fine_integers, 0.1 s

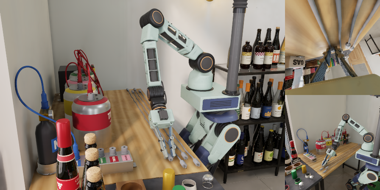R 347 423 23, 1 77 -64, -100 1 0, 16. Base. Camera 671 1325 551, -22 -93 -29, -97 23 0
34685,42307,2273,-16918,17095,7862,1643,0,0,0

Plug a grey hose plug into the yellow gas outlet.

35002,42254,4003,-16931,17111,7821,0,-9,8,0
